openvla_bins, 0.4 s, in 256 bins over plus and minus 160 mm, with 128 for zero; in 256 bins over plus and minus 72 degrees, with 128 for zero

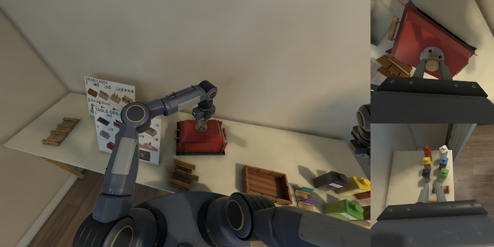R 587 112 415, 61 57 55, -15 76 -63, 17. L 95 -2 743, 0 63 77, 90 -34 28, 34. Base. Camera 790, 0 -63 -77

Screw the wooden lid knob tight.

128 128 128 128 128 128 40 128 128 128 128 167 175 0 128 128 128
